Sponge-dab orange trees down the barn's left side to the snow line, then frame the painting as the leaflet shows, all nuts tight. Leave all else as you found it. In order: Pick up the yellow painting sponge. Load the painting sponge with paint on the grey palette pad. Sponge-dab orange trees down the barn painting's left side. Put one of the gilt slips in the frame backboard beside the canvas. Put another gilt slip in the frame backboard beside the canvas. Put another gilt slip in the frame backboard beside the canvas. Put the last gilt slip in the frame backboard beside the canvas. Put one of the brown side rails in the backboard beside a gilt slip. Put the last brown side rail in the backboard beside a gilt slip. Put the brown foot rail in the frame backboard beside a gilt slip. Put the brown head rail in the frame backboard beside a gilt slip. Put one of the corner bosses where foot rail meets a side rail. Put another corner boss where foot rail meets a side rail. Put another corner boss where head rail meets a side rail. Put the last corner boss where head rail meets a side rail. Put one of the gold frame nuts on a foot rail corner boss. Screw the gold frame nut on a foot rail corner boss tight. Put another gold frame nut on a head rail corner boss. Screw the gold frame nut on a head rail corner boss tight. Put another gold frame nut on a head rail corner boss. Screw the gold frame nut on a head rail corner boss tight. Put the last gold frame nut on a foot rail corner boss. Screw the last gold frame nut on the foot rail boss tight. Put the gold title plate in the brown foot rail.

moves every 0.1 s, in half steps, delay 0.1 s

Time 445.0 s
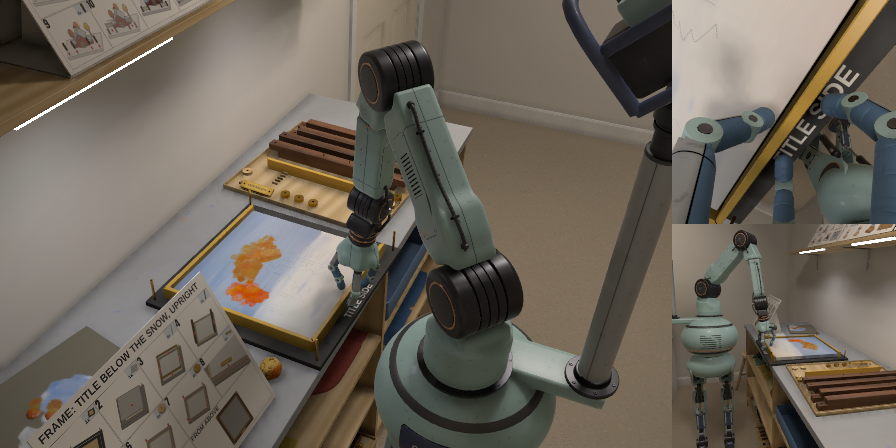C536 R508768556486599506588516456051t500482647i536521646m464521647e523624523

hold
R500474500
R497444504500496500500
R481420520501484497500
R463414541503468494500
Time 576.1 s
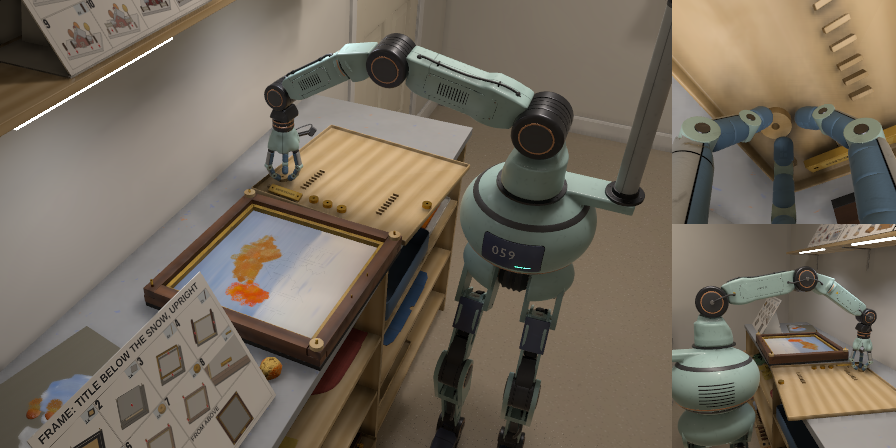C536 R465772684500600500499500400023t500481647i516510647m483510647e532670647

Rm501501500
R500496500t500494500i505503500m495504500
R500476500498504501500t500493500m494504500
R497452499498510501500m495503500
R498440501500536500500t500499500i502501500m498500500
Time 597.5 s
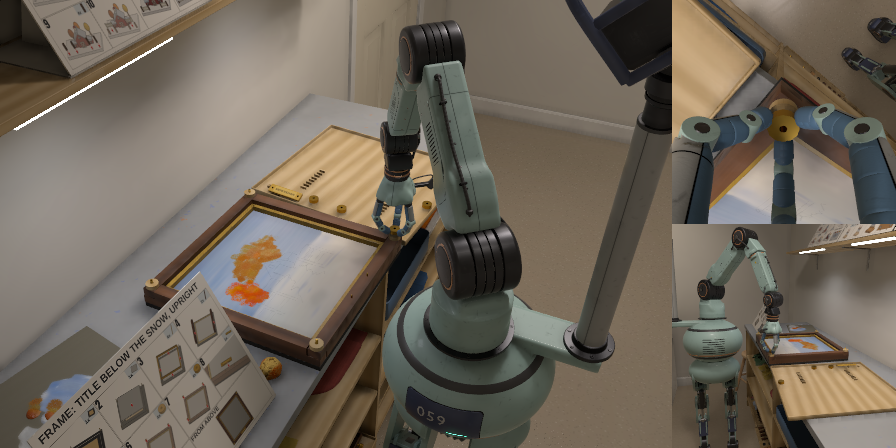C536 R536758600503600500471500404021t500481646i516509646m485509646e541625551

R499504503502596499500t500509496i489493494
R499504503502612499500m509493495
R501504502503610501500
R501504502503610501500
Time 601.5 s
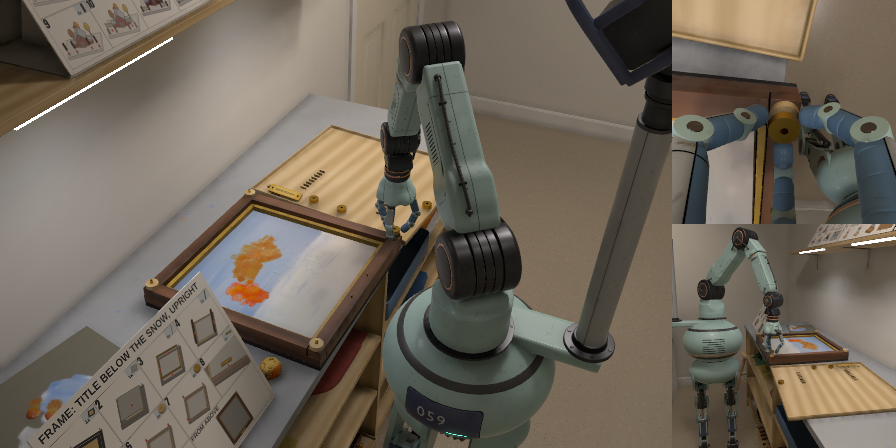C536 R536759601503600499572498431030t500477646i519512646m480511646e541626551

R500500500498388501500t500499500m499501500
R500500500497388499500
R500500500497386499500
R500500500496386500500
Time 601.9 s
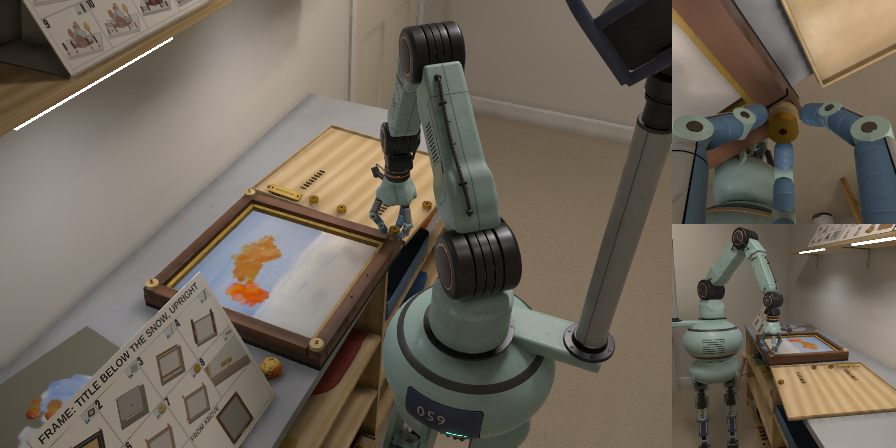C536 R536759601503600500599497511032t500476646i521512647m479512646e541626551

R500500500496386500500
R500500500498386501500
R500500500498386501500
R500500500497388499500
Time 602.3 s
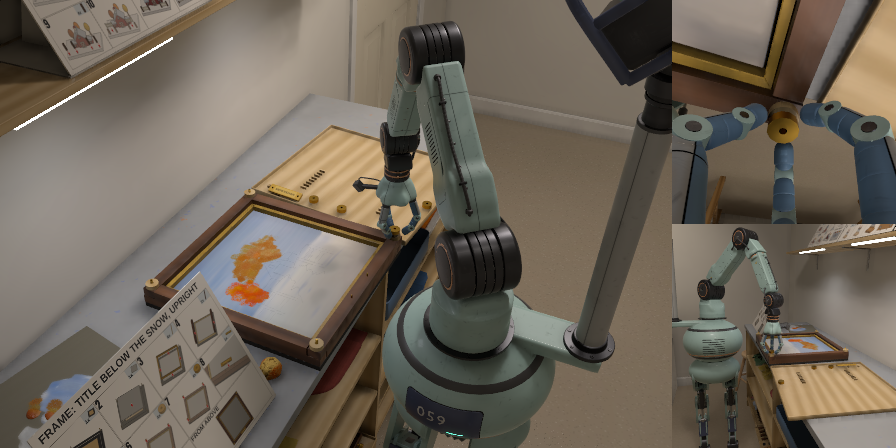C536 R536759601503600500555499584033t500475646i521512647m478512646e541626551

R500500500497388499500
R500500500496386500500
R500500500496386500500
R500500500498388501500
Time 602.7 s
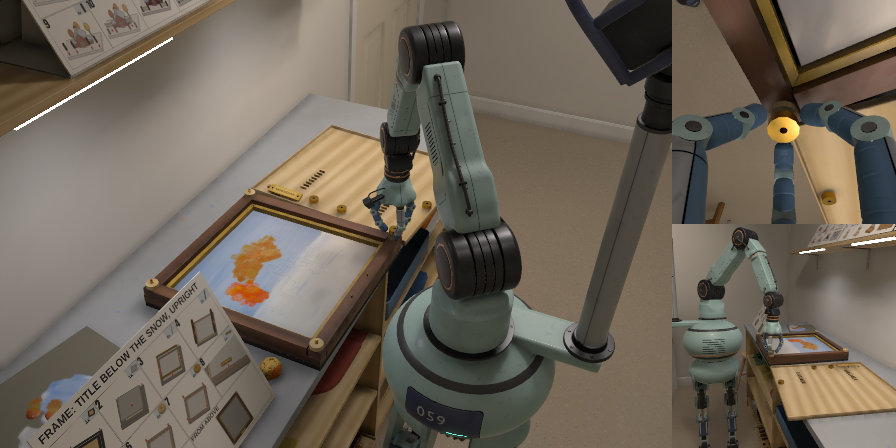C536 R536759601503600499471501596033t500475646i521512647m478512646e541626551

R500500500498386501500
R500500500497384499500
R500500500497384499500
R500500500497386499500
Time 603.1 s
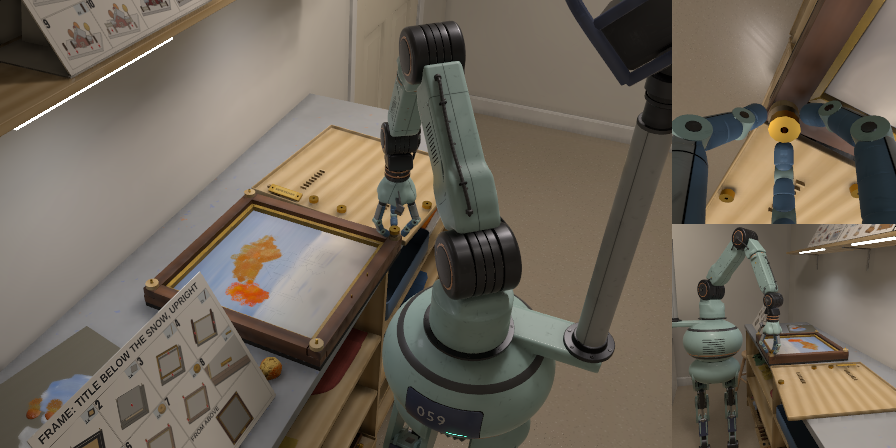C536 R536759601503600500408503540033t500475646i521512647m478512646e541626551

R500500500497386499500
R500500500497386499500
R500500500497384502500
R500500500497386502500
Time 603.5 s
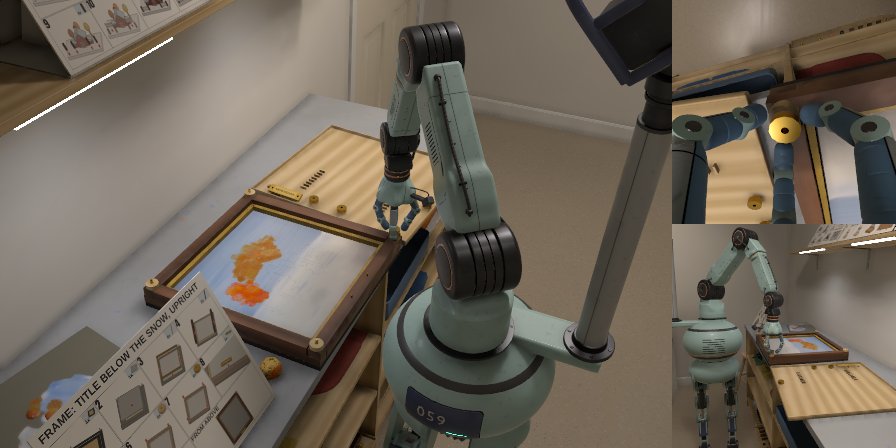C536 R536759601503600500411502455033t500475646i521512647m478512646e541626551

R500500500497388499500
R500500500499396498500
R500500500500436500500
R500500500500476500500
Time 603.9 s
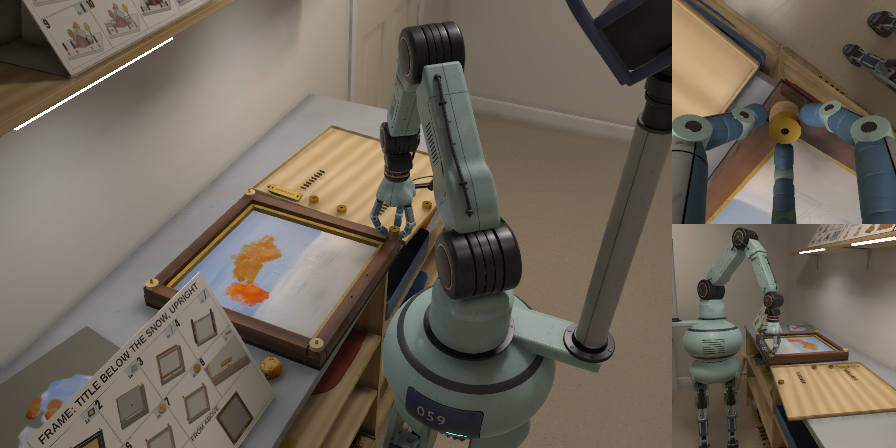C536 R536759601503600499474500403033t500475646i521512647m478512646e541626551

hold
hold
Rt500504500i495498500m504498500
hold
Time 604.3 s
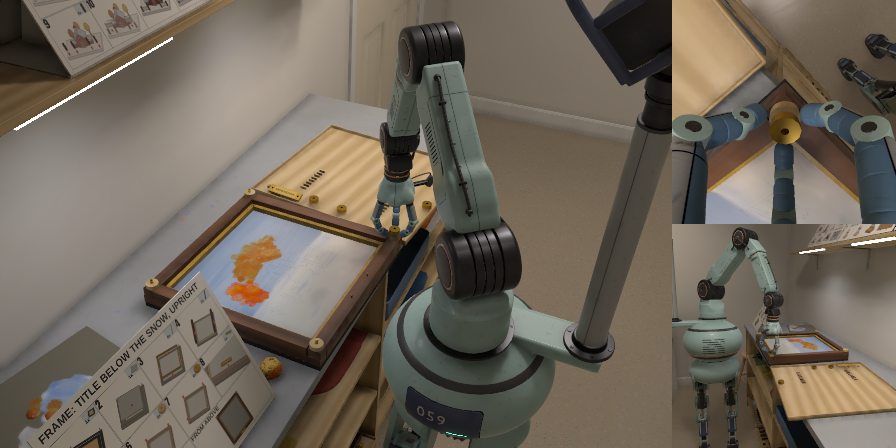C536 R536759601503600500485500401032t500476646i521512647m479512646e541626551

Rt500504500i495497500m504498500
Rt500504500m504498500
Rt500502499i496497498m503498499
Rt500504497i492495495m507496496
R500500500500508500500t500505497i491495495m507496496
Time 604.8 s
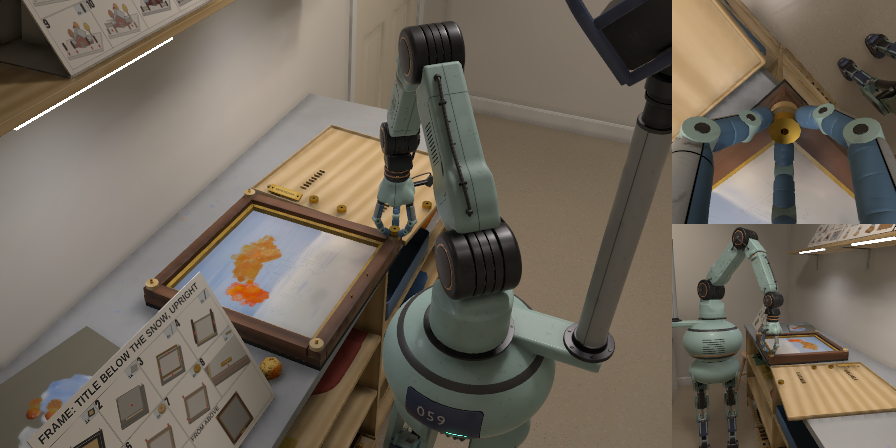C536 R536759601503600500484500401023t500481646i517510647m483510647e541626551

R500502500501548502500i492496496
R500504500503592501500
R501504502502612499500i491497496m507495497
R499502503502614499500t500505498i489496495m508494496
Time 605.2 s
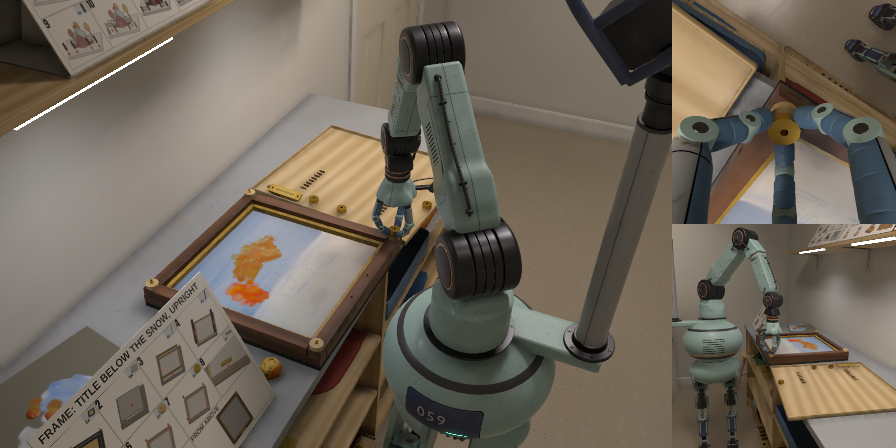C536 R536759601503600500451501413021t500482645i516508646m484510646e541626551

R499502503503616501500t500506498i488496495m509493495
R501502502503614501500
R501502502502614499500
R499502503502614499500
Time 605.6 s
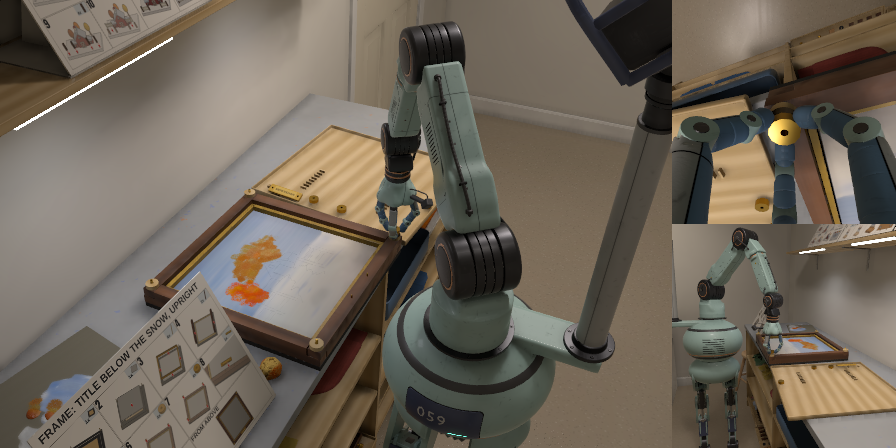C536 R536759601502600499402502482020t500482645i516508646m484510645e541626552

R499502503504614500500
R501502502504614500500
R501502502503616501500i487497494
R501502502503616501500
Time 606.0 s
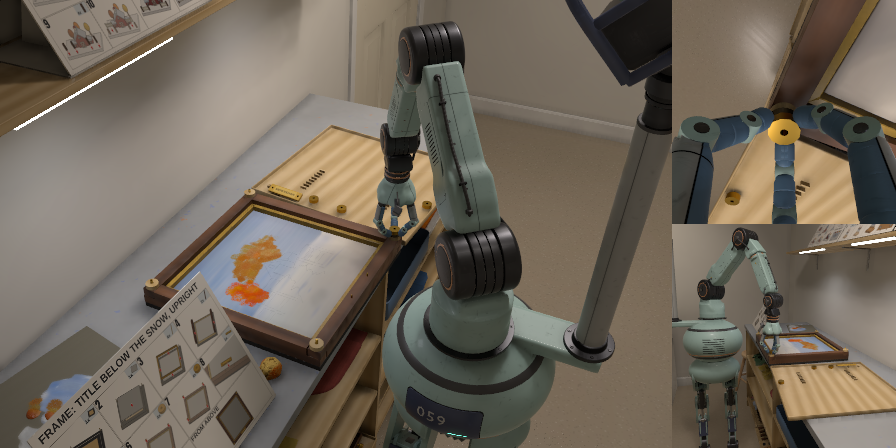C536 R536759601503600500423502563020t500482645i516508646m484510645e541626551

R502502503502616499500
R502502503502616499500i487498495m508493495
R501502502503614501500
R503502501504614500500
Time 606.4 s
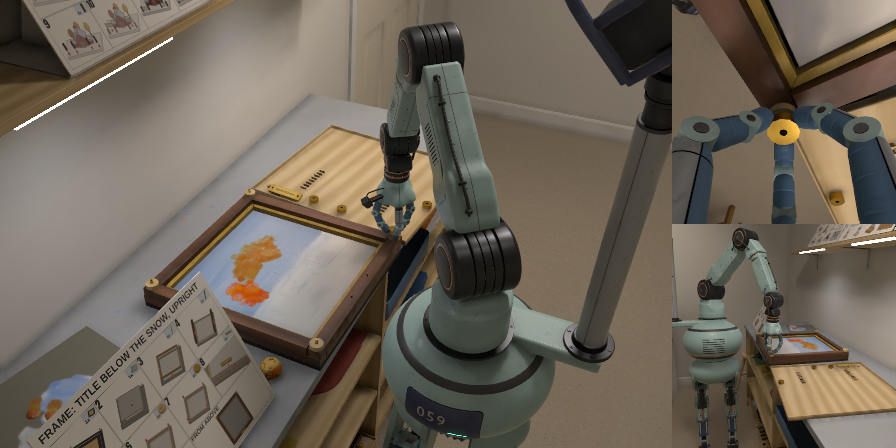C536 R536760601503600499499501600020t500481645i516508645m484509645e541626552

R503502501502614499500
R503502501502614499500
R503500501502614499500
R502500499504614500500t500507497i489499496
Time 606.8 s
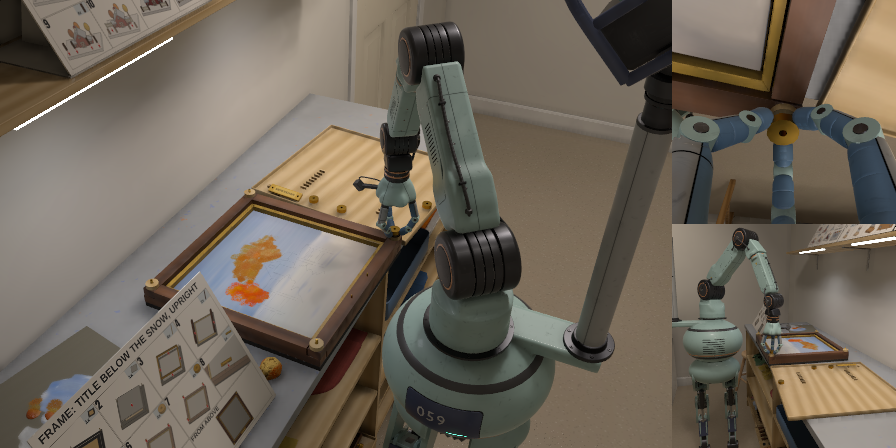C536 R536760601503600499576499565020t500481646i515508645m483509645e541626552

R502502499504614500500
R502500499502614499500
R502500499502616499500
R502502499502616499500i490497495m511494495
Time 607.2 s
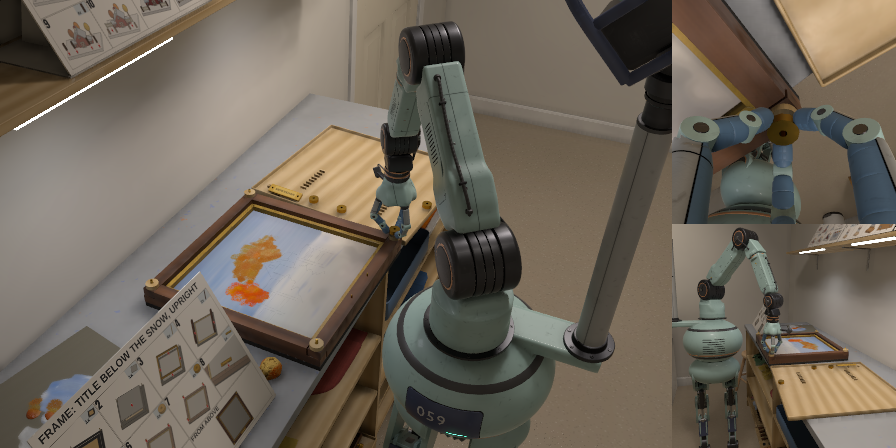C536 R536760601502600499599497484021t500482645i515509646m483509645e541626552

R502500499502614499500
R499500498502606499500
R499500498502566499500
R500500500
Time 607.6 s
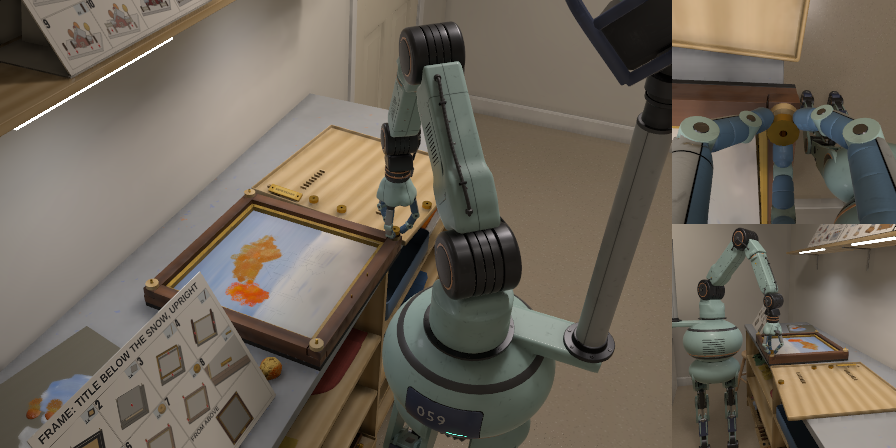C536 R536760601503600499552498414020t500482645i515509646m483509645e541626552

R500500500500502500500
Rt500505498i491498497m509495496
Rt500503499i495500498m505497498
Rt500501499i498500499m502499499
Rt500499500i501500500m499500500
Rt500497500i502501500m498501500
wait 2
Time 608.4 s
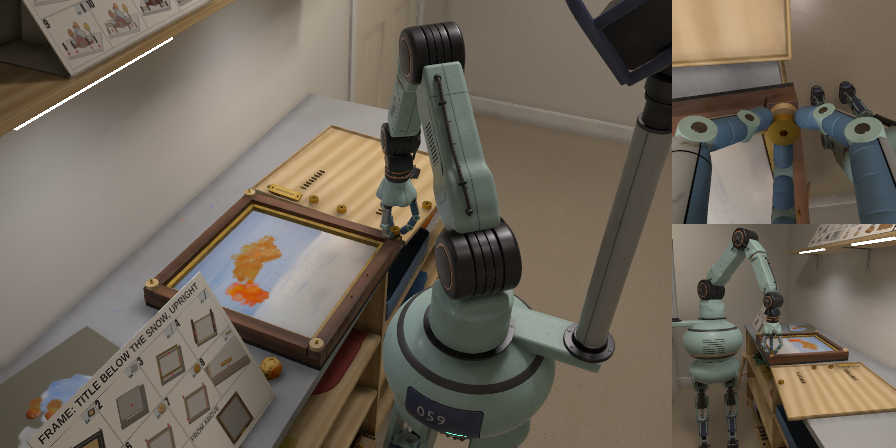C536 R536760601503600499544498410025t500479645i517510646m481510646e541626552

R500500500500492500500i502502500
R500500500500452500500t500498500i503502500m499501500
R498500501498410501500t500498501m499501501
R498500501498390501500t500498501i502501501m499501501
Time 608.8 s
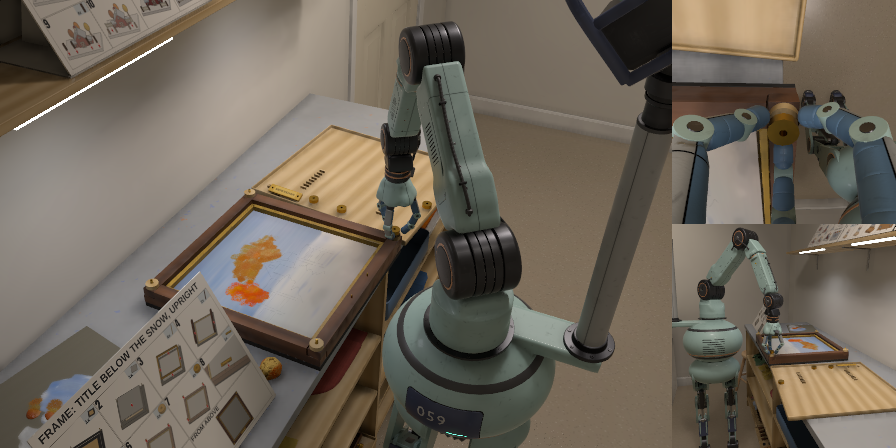C536 R536760601503600499565498424029t500477645i519511646m480511646e541626552

R500500500497386499500
R500500500497386499500m499501500
R500500500498388501500
R500500500498388501500
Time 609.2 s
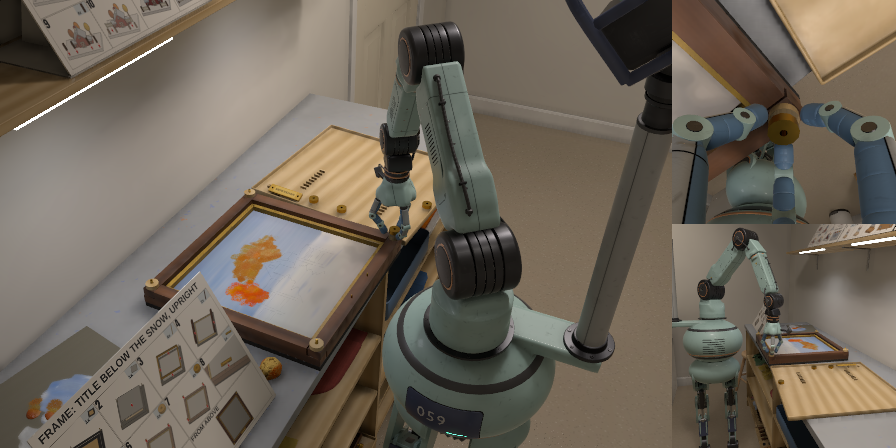C536 R536760601503600499600497500032t500476646i521512647m479512647e541626552

R502500499497386499500
R500500500496384500500
R500500500496386500500
R500502500498388501500
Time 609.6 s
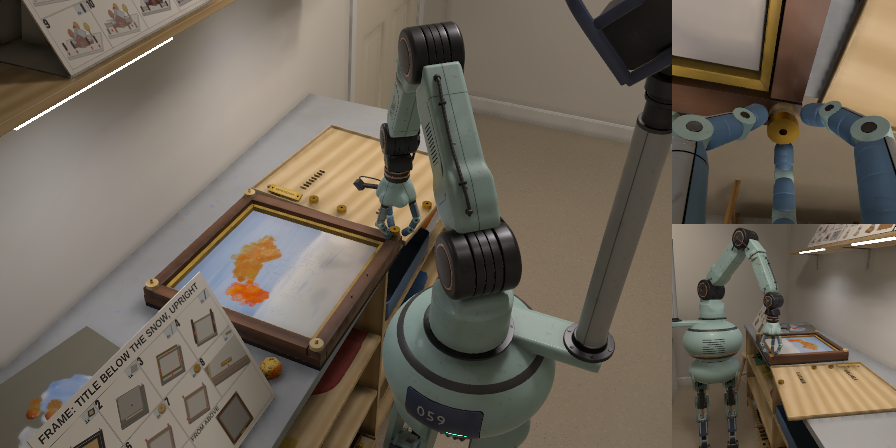C536 R536760601503600499564499577032t500476646i521512647m479512647e541626552

R500500500498386501500
R500500500497386499500
R500500500497386499500
R500500500496388500500
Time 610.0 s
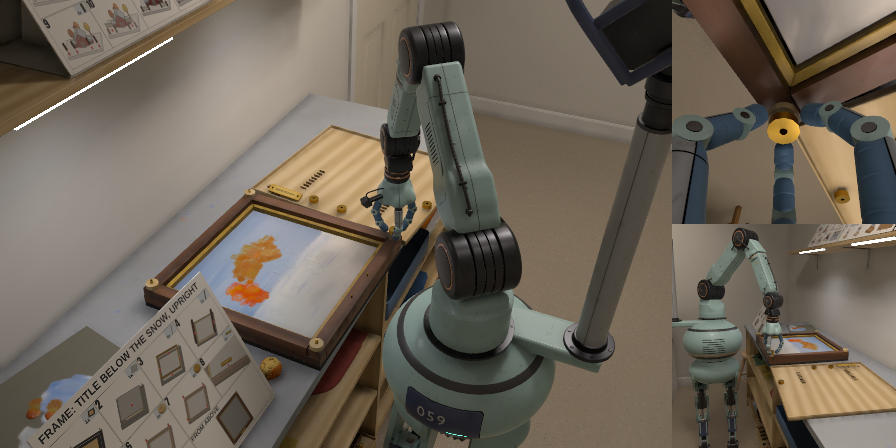C536 R536760601503600500482501598032t500476646i521512647m479512647e541626552

R500500500496386500500
R500500500498386501500
R500500500498386501500
R500500500497388499500
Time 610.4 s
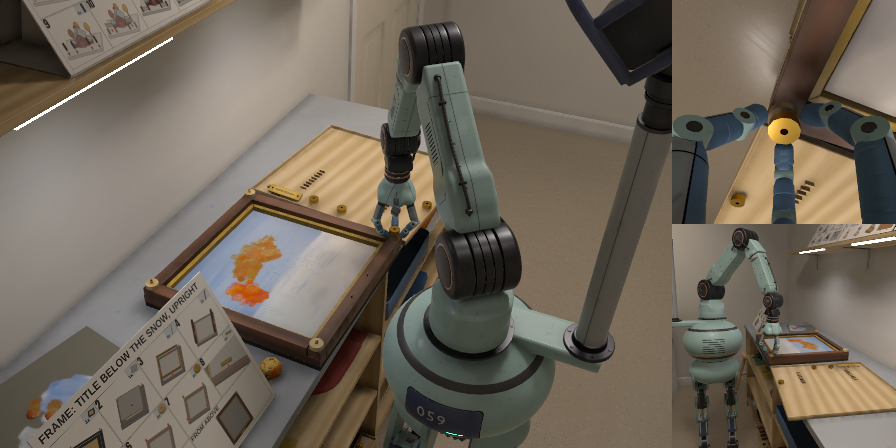C536 R536760601502600500413502550032t500476646i521512647m479512647e541626552

R500500500497386499500
R500500500497386499500
R500500500498386501500
R500500500498386501500
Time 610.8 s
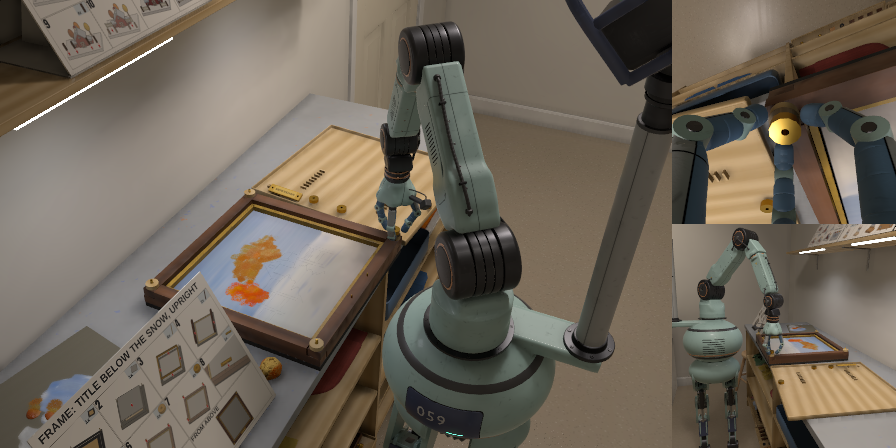C536 R536760601503600499406502465032t500476646i521512647m479512647e541626552

R500500500497388499500
R500500500497386499500
R500500500497392499500
R500500500498434501500
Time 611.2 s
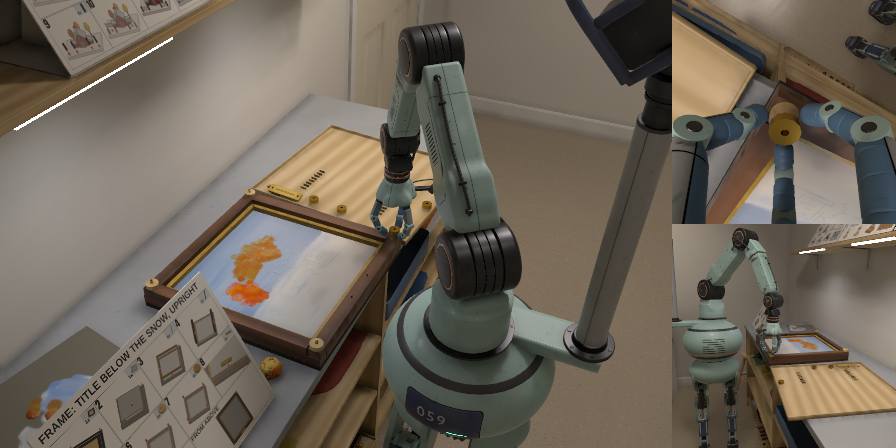C536 R536760601503600499465500406032t500476646i521512647m479512647e541626552

R500500500500478500500
hold
hold
Rt500504500i495497500m504498500
hold
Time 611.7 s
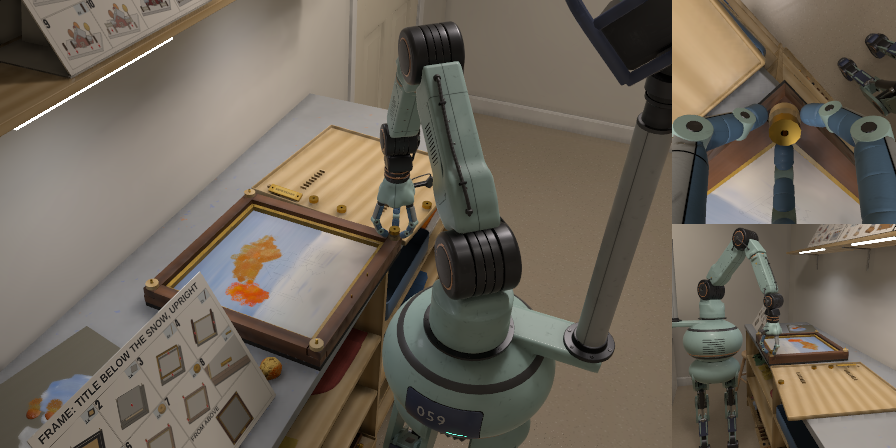C536 R536760601503600500484500401032t500476646i521512647m479512647e541626552

Rt500504500i495497500m504498500
Rt500501500i498499499m501499499
Rt500503499i494497497m505497498
Rt500507497i490494495m510494496
R500500500500508500500t500508497i490494495m510494496
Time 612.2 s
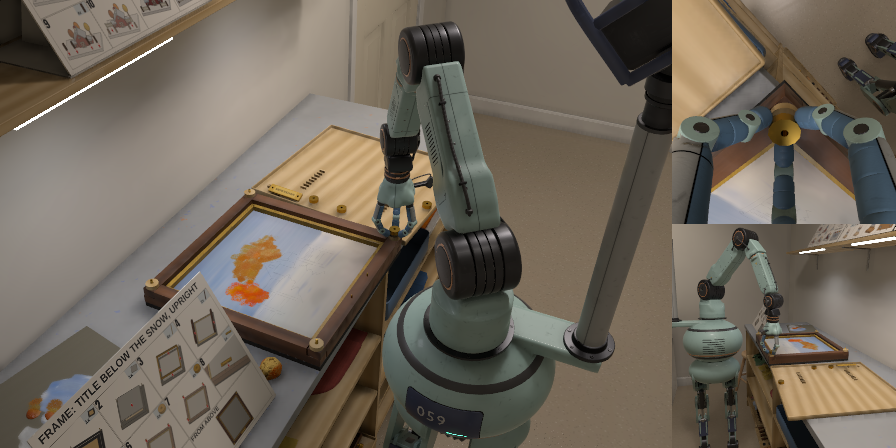C536 R536760601503600500484500401022t500481646i516509646m483510646e541626552

R500500500501548502500t500505498i492495496m508496497
R500500500503592501500i492496496
R500500500502610499500t500505498i491496496
R498500501502612499500t500506497i489497495m508493495
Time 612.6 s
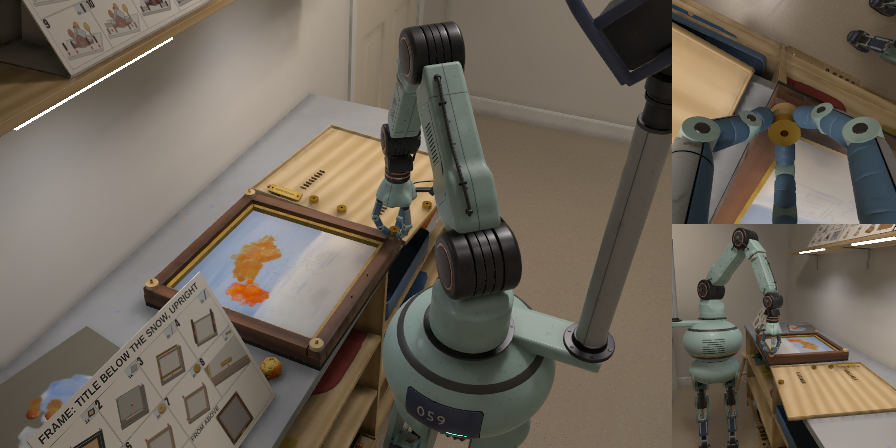C536 R536760601503600500441501419021t500481646i516507646m484511646e541626552

R499500503503614501500t500507497i488497495m509492495
R499500503503614501500i487497494
R499500503502616499500t500507497m508491495
R499500503502614499500
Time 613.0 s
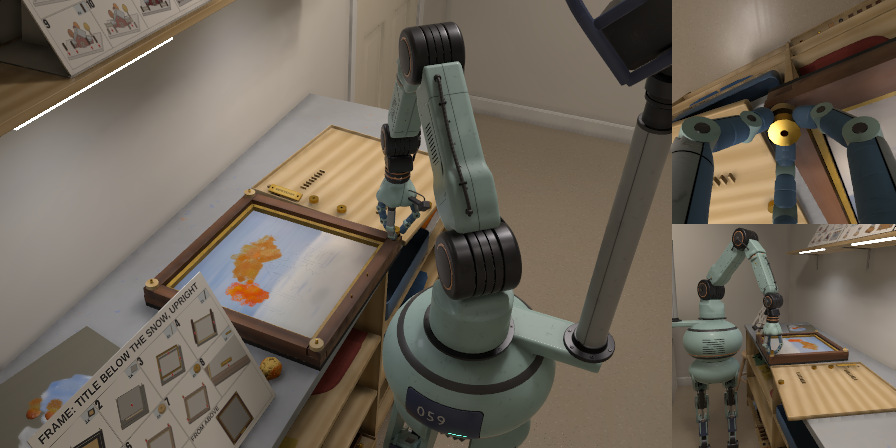C536 R536760601502600499400502493020t500482646i516507646m485511646e541626552

R499500503504614500500
R501500502504616500500
R502500503503612501500i487498495
R502500503503614501500
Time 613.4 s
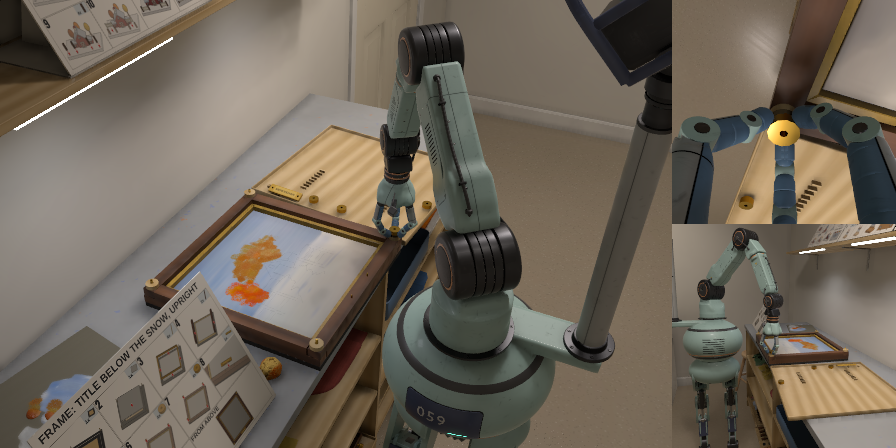C536 R536760601503600499431502572020t500482646i516507646m484510646e541626552

R502500503502614499500
R501500502502614499500
R501500502504614500500i487499495
R503500501504614500500
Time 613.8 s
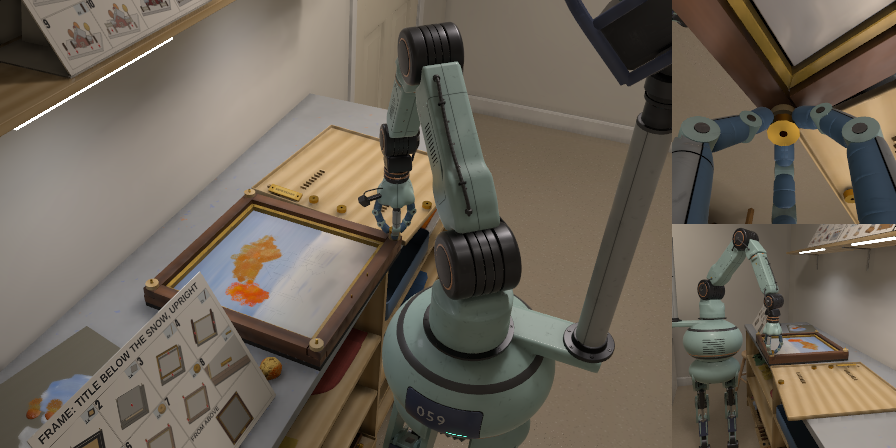C536 R536760601503600499521500598020t500481646i516507646m484509646e541626552

R503500501503614501500
R503500501502614499500
R503500501502612499500
R503500501503612501500
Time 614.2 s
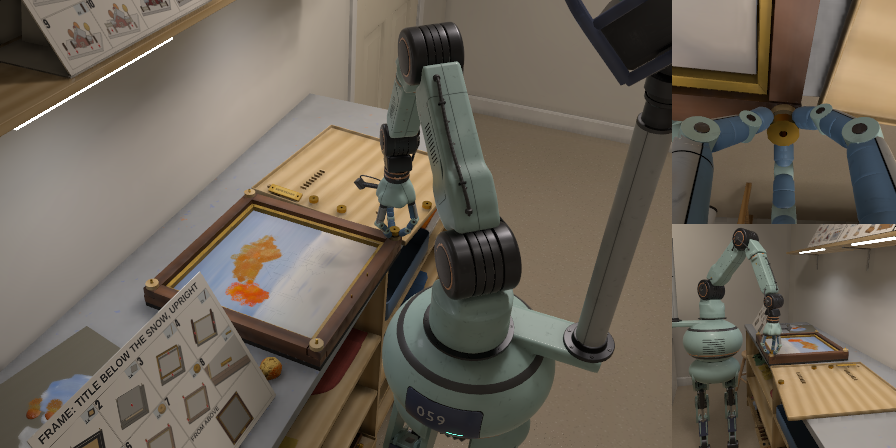C536 R536760601503600499583498556020t500481646i515508646m483509646e541626552

R502498499504614500500
R502498499503616498500
R502500499502614499500
R502500499502614499500
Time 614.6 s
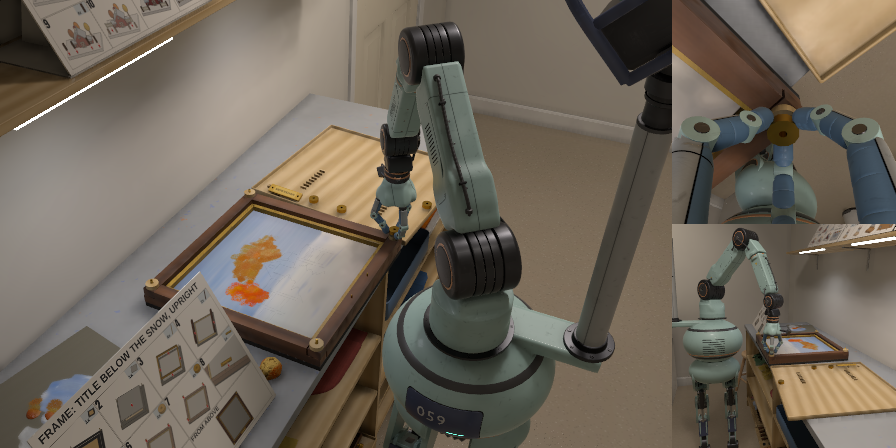C536 R536760601503600500596497472020t500481646i515508646m483509646e541626552

R500500500502614499500
R499500498503606501500
R499498498502564499500t500508496i489499495m511492494
R500498500502524499500
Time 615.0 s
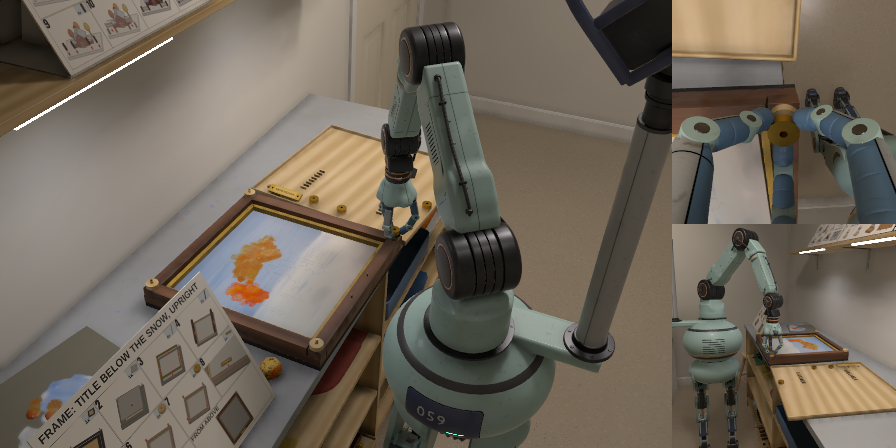C536 R536760601502600499547498412020t500482646i515509646m483509646e541626552

hold
hold
Rt500506498i491498497m509492495
Rt500504498i493500497m507494496
hold
Ri493499497m508494496
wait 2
Rt500503499i497499499m504497498
Rt500501500i499500500m500500501
Rt500498500i502501500m498501500
Rt500497500i503502500m497501500
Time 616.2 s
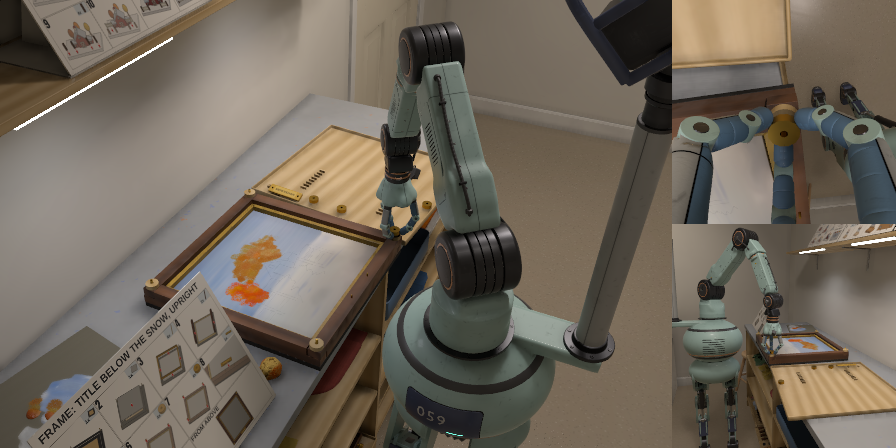C536 R536760601503600500543499410023t500481646i515510646m481510647e541626552

hold
Ri503502500m499501500
Rt500498500i503501500
Rt500498501
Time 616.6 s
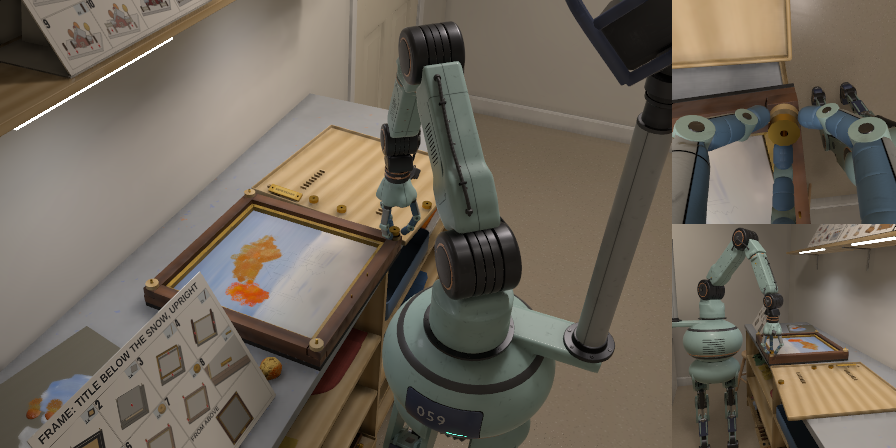C536 R536760601503600500543499410029t500478646i519512646m479511647e541626552

R500500500498474501500
R500500500497428499500i501500500
R498500501497396499500t500499500m499501500
R498500501498386501500
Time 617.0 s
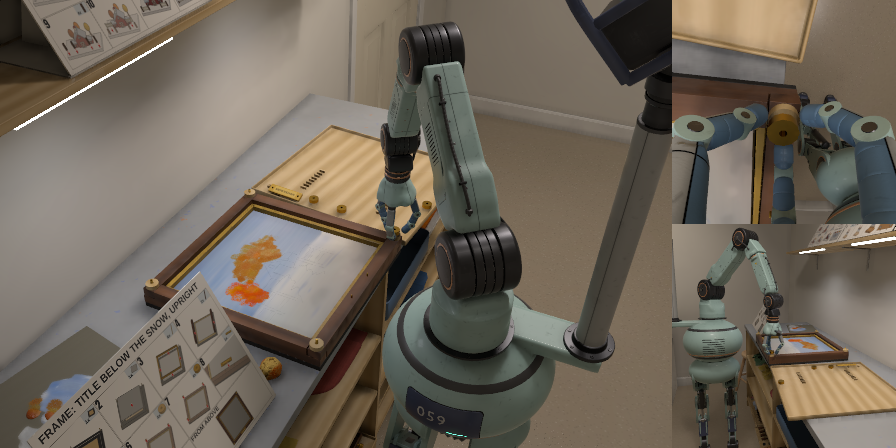C536 R536760601503600499579497439032t500476647i521512646m479512647e541626552

R500500500498386501500
R502498499497388499500
R500500500497384499500
R500500500496384500500
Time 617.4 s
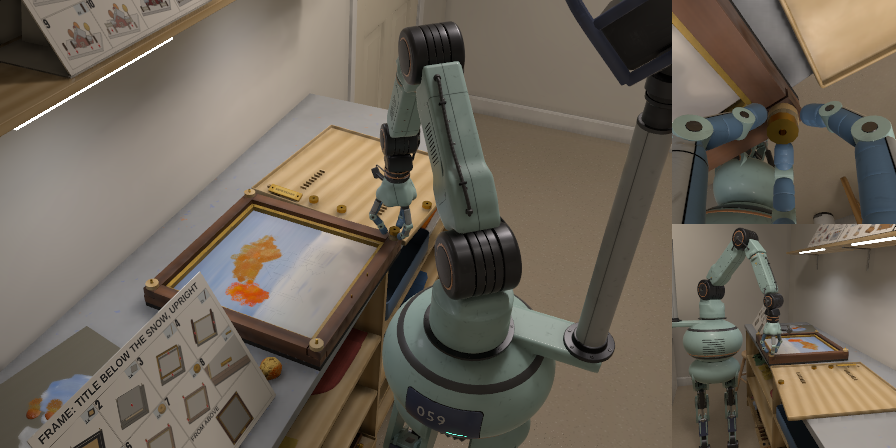C536 R536760601503600500599497511033t500475647i521512646m479512647e541626552

R500500500496386500500
R500500500498388501500
R500500500498386501500
R500500500496386500500
